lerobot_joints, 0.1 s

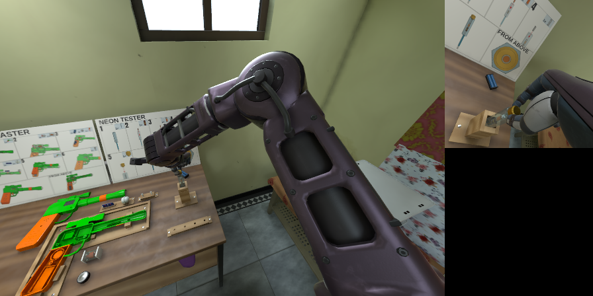R joints 124 -4 -130 94 85 -57 109, 526 76 175, 1 -1 -100, 98 -19 1, 4, tips 12 28 104, 13 51 106, 6 38 53, -8 35 48, -18 34 43. Torso joints 606. Base. Camera 137 -15 561, 79 -13 -61, -16 -99 0
{"j1.pos": 124.2, "j2.pos": -3.9, "j3.pos": -129.9, "j4.pos": 93.7, "j5.pos": 84.9, "j6.pos": -57.2, "j7.pos": 108.5, "grip.pos": 5, "thumb_x.pos": 12.0, "thumb_y.pos": 27.7, "thumb_z.pos": 104.4, "index_x.pos": 13.3, "index_y.pos": 50.6, "index_z.pos": 105.6, "middle_x.pos": 5.8, "middle_y.pos": 37.6, "middle_z.pos": 52.6, "ring_x.pos": -7.9, "ring_y.pos": 34.5, "ring_z.pos": 47.7, "little_x.pos": -18.0, "little_y.pos": 34.2, "little_z.pos": 43.1, "t1.pos": 605.7, "forward.pos": 0.0, "left.pos": 0.0, "turn_left.pos": 0.0}

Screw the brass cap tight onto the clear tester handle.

{"j1.pos": 119.2, "j2.pos": -5.3, "j3.pos": -124.1, "j4.pos": 87.7, "j5.pos": 87.1, "j6.pos": -71.9, "j7.pos": 116.5, "grip.pos": 0, "thumb_x.pos": 15.0, "thumb_y.pos": 43.7, "thumb_z.pos": 98.4, "index_x.pos": 16.0, "index_y.pos": 33.9, "index_z.pos": 99.2, "middle_x.pos": 5.8, "middle_y.pos": 37.6, "middle_z.pos": 52.5, "ring_x.pos": -8.9, "ring_y.pos": 35.5, "ring_z.pos": 46.7, "little_x.pos": -18.0, "little_y.pos": 35.2, "little_z.pos": 43.1, "t1.pos": 605.1, "forward.pos": -0.1, "left.pos": 0.0, "turn_left.pos": 0.0}
